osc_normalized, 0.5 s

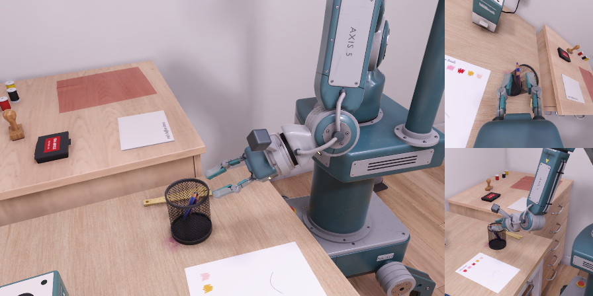R 409 276 150, 90 -10 -42, 17 -81 57, 23. Camera 476 727 506, -15 -83 -53, -98 20 -4

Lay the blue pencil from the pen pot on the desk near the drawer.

[0.205, -0.015, -0.100, 0.000, 0.000, 0.000, 0.34]
